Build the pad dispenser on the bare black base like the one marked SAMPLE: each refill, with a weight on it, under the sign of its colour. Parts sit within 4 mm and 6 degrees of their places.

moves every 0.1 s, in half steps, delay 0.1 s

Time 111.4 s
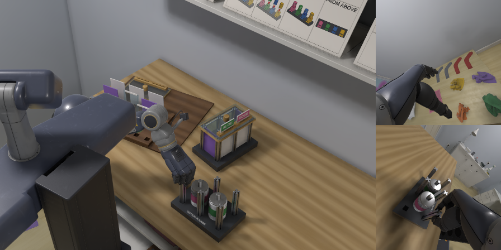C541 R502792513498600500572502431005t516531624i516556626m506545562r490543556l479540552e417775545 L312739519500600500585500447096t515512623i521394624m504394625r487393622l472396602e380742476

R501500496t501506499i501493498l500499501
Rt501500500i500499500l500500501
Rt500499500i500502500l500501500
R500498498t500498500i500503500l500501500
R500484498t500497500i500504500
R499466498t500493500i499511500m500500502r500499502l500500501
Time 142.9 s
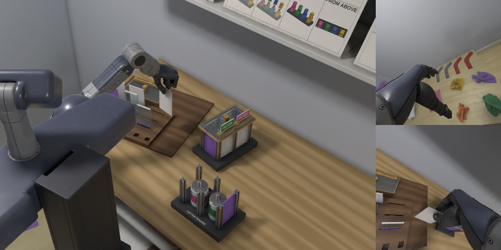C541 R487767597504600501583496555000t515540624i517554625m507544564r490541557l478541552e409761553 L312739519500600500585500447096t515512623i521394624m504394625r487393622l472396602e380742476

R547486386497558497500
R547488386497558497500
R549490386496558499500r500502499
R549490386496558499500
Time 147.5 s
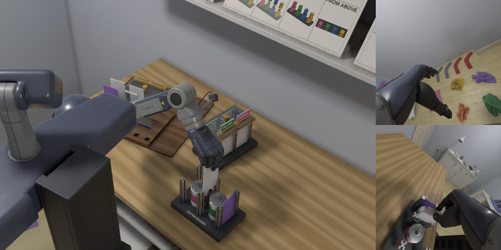C541 R523769508502600492565493425000t515540624i517554625m507545563r490543556l479540552e445762556 L312739519500600500585500447096t515512623i521394624m504394625r487393622l472396602e380742476

R498560493505500497500e467534482
R501572496e463538476
R500570498e465538473
R499558498e471532476
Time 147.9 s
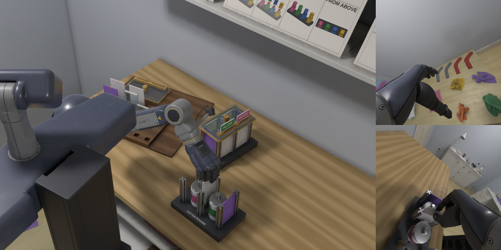C541 R523784507505600496565494424000t515540624i517554625m507545563r490543556l479540552e439770552 L312739519500600500585500447096t515512623i521394624m504394625r487393622l472396602e380742476

R501540496
R500524498
R500512498
hold
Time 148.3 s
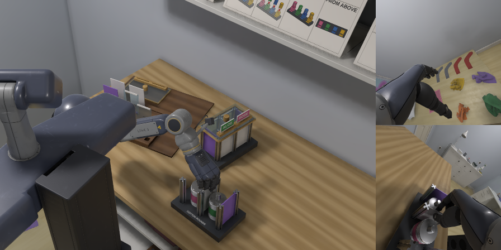C541 R523792507505600496565494424000t515540624i517554625m507545563r490543556l479540552e434775548 L312739519500600500585500447096t515512623i521394624m504394625r487393622l472396602e380742476

R500500498500500500500
hold
Rt501507498i501493498l500499501
R500502498t500502499i500498499l500500501
R500504498t500499500i500501500l500501500
Rt500498500i500502500l500501500
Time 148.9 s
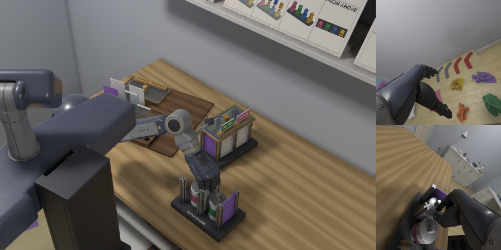C541 R523792507506600496565493424000t515540624i517554625m507545563r490543556l479540553e434775547 L312739519500600500585500447096t515512623i521394624m504394625r487393622l472396602e380742476

R501498496t500497500i500503500
R501482496t500496500i499504500
R500466498t500491500i499509500m500498503r500498503l500500502
R494450509500496500500t500491500i499508500m500499504l500500503
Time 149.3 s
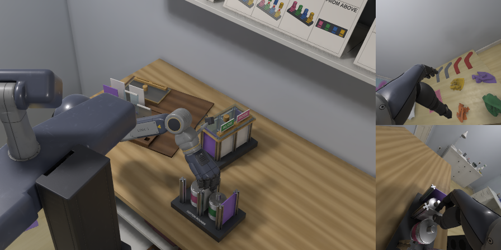C541 R523791507505600496565493424000t515537624i517557625m507545563r490543556l478541552e435775548 L312739519500600500585500447096t515512623i521394624m504394625r487393622l472396602e380742476

R485442521500492500500i499506500m500500506r500498507l500499503
R468448548500482500500m500500504r500500504
R451462574500474500500m500498505r500499503l500500502
R439480590500470500500m500498504r500500502l500500503
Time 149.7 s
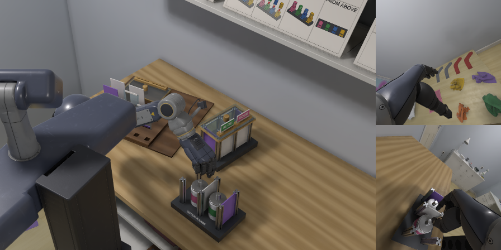C541 R519780513506600496570493429011t515528624i515565625m507544569r490541562l478540556e433771551 L312739518500600500585500447096t515512623i521394624m504394625r487393622l472396602e380742476

R435494595501466502500l501500502
R434502593501462502500m500500502r500500502l501500502e418512472
R434506593501460502500m499501502r500500502l501500501e422512464
R434510593501458502500e432516457
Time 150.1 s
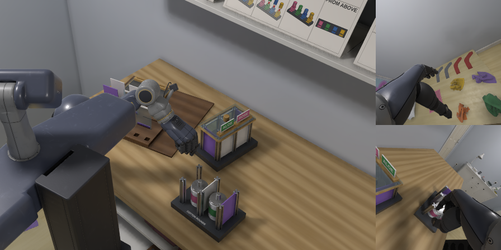C541 R503778536506600498588493453011t515528624i515566625m507542573r490541564l479540558e415773547 L312739519500600500585500447096t515512623i521394624m504394625r487393622l472396602e380742476

R433512595501456502500l500499501e441516455
R433512595500454502500e451514457
R431512594500454502500e460510461
R432512592501452502500e467508465
